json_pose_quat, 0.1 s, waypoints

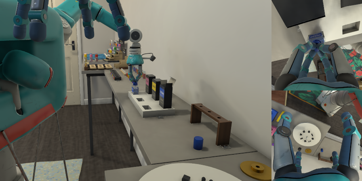R 293 -143 324, 0 0 -100, 0 100 0, 126, tips 0 -73 123, 72 0 123, 0 72 123, -72 0 123. L 264 634 101, 2 -1 -100, 77 -63 2, 5, tips 0 9 122, 9 0 123, 0 -9 122, -9 0 123. Base. Camera 424 -423 321, -14 96 -25, 99 15 1
{"right": {"position": [0.293, -0.143, 0.324], "rotation": [0.001, 0.000, -1.000, -0.001], "gripper": 0.126, "thumb": [0.000, -0.073, 0.123], "index": [0.072, 0.000, 0.123], "middle": [0.000, 0.072, 0.123], "ring": [-0.072, 0.000, 0.123]}, "left": {"position": [0.264, 0.634, 0.101], "rotation": [0.008, 0.903, 0.429, 0.005], "gripper": 0.005, "thumb": [0.000, 0.009, 0.122], "index": [0.009, 0.000, 0.123], "middle": [0.000, -0.009, 0.122], "ring": [-0.009, 0.000, 0.123]}, "base": [0.000, 0.000, 0.000]}

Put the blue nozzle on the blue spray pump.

{"right": {"position": [0.295, -0.141, 0.324], "rotation": [0.001, 0.000, -1.000, 0.000]}, "left": {"position": [0.264, 0.635, 0.087], "rotation": [0.008, 0.903, 0.429, 0.000], "gripper": 0.000, "thumb": [0.000, -0.025, 0.089], "index": [-0.035, 0.000, 0.068], "middle": [0.000, 0.033, 0.072], "ring": [0.035, 0.000, 0.068]}}
